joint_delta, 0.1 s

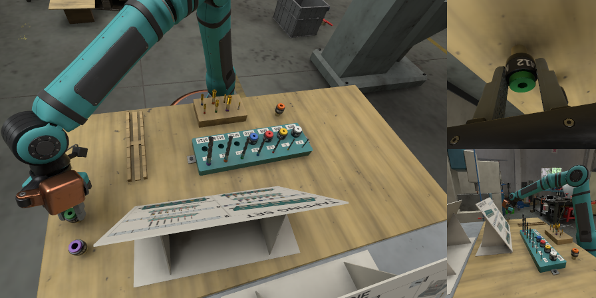R joints 62 10 100 15 54 -44, 453 -635 41, 32 -15 -94, 42 91 0, 31. Camera 751 -438 627, -46 33 -83, 45 89 11

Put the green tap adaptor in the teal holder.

R499485481494532512469
